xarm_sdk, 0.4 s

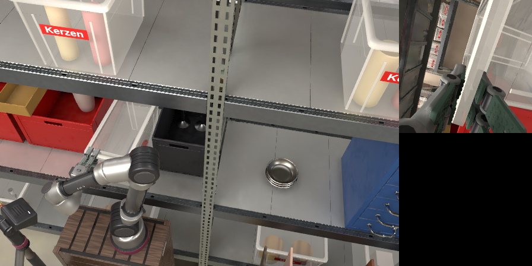R 440 85 303, 100 -7 0, 0 0 -100, 13. Camera -394 -506 1626, 61 10 -78, 19 -98 2
arm.set_servo_cartesian([439.6, 85.4, 302.7, -90.3, 0.1, -94.0])
arm.set_gripper_position(95)

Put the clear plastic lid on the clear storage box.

arm.set_servo_cartesian([439.1, 85.3, 301.9, -90.0, 0.0, -94.0])
arm.set_gripper_position(271)
